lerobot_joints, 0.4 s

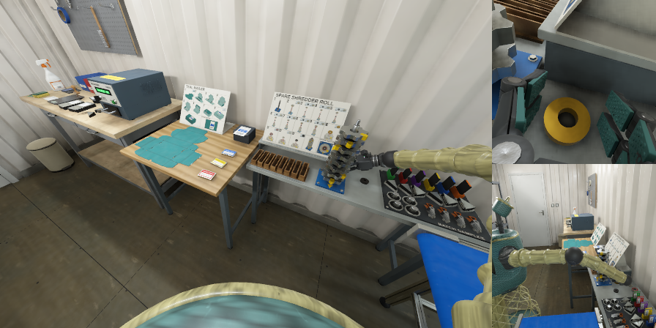R joints 107 44 24 61 28 -59 63, 919 -460 -2, 34 79 -50, 92 -40 -1, 74. Torso joints 557. Base. Camera 135 8 615, 76 8 -65, 11 -99 0
{"j1.pos": 106.8, "j2.pos": 44.4, "j3.pos": 23.5, "j4.pos": 61.4, "j5.pos": 28.2, "j6.pos": -59.4, "j7.pos": 62.8, "grip.pos": 66, "t1.pos": 556.6, "forward.pos": 0.0, "left.pos": 0.0, "turn_left.pos": 0.0}

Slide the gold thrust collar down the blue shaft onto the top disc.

{"j1.pos": 106.1, "j2.pos": 44.3, "j3.pos": 23.8, "j4.pos": 61.0, "j5.pos": 28.5, "j6.pos": -59.6, "j7.pos": 62.6, "grip.pos": 30, "t1.pos": 556.7, "forward.pos": 0.0, "left.pos": 0.0, "turn_left.pos": 0.0}
